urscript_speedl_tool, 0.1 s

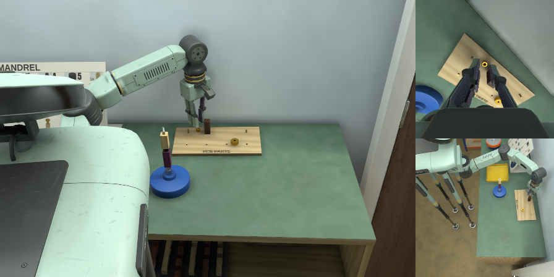R -65 770 1117, 0 100 0, 78 0 63, 20. Base. Camera 830, -2 61 80, 100 4 0

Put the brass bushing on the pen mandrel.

speedl(in_tool([0.000, 0.000, 0.046, 0.00, 0.00, 0.00]), a=5)
rq_move(211)
set_base([0.000, 0.000, 0.00])
